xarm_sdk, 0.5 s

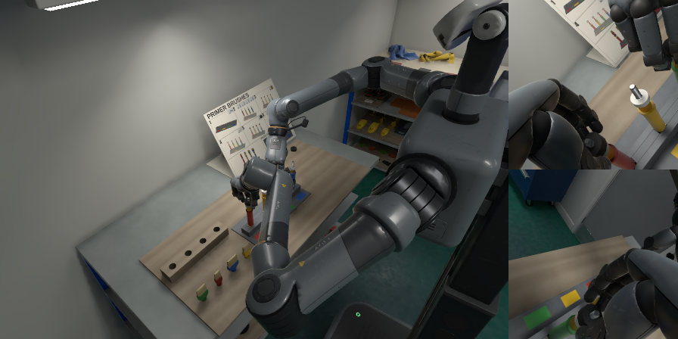R 498 -14 158, 1 -1 -100, -39 92 -1, 27, tips 16 25 123, 26 69 124, 6 68 125, -13 41 67. L 513 144 155, -1 -1 -100, -92 40 1, 27, tips 17 -25 124, 25 -69 125, 6 -68 125, -13 -40 67. Camera 37 711 875, 48 -61 -63, -81 -58 -6
right.set_servo_cartesian([497.7, -13.9, 157.8, -179.3, 0.3, -157.3])
right.set_gripper_position(243)
right.move_thumb(16.4, 24.5, 123.4)
right.move_index(25.5, 68.7, 124.2)
right.move_middle(5.6, 68.4, 124.5)
right.move_ring(-13.1, 40.6, 67.0)
left.set_servo_cartesian([513.1, 143.7, 154.6, 179.5, -0.6, -113.4])
left.set_gripper_position(240)
left.move_thumb(16.5, -24.7, 123.5)
left.move_index(25.5, -68.6, 124.6)
left.move_middle(5.6, -68.1, 124.8)
left.move_ring(-13.1, -40.3, 66.7)

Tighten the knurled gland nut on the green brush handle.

right.set_servo_cartesian([497.0, -11.9, 158.3, -179.7, 0.0, -126.2])
right.set_gripper_position(44)
right.move_thumb(17.5, 39.4, 120.3)
right.move_index(24.5, 62.0, 123.2)
right.move_middle(5.6, 60.8, 122.3)
right.move_ring(-13.2, 40.7, 62.4)
left.set_servo_cartesian([513.4, 142.8, 154.9, 180.1, -0.4, -85.2])
left.set_gripper_position(44)
left.move_thumb(17.5, -40.6, 120.5)
left.move_index(24.4, -60.9, 123.6)
left.move_middle(5.6, -60.7, 122.6)
left.move_ring(-13.2, -40.4, 62.2)
